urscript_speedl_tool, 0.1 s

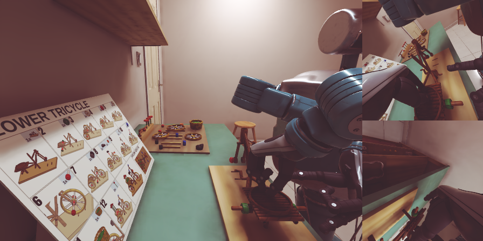R 256 245 296, -93 33 14, -4 28 -96, 71, tips 15 -12 123, 15 106 124, 6 44 74. L 177 229 307, 0 100 0, 49 1 -87, 0, tips 15 -38 124, 16 -56 125, 6 -44 74. Base. Camera 1121, 0 25 97, 100 1 0

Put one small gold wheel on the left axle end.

speedl(in_tool([-0.122, -0.175, -0.029, 0.13, 0.26, -0.28]), a=5) # right
rq_move(65) # right
set_thumb([0.000, 0.000, 0.000]) # right
set_index([0.000, 0.000, 0.000]) # right
set_middle([0.000, 0.000, 0.000]) # right
speedl(in_tool([0.000, 0.000, 0.000, 0.00, 0.00, 0.00]), a=5) # left
rq_move(255) # left
set_thumb([0.000, 0.000, 0.000]) # left
set_index([0.000, 0.000, 0.000]) # left
set_middle([0.000, 0.000, 0.000]) # left
set_base([0.000, 0.000, 0.00])
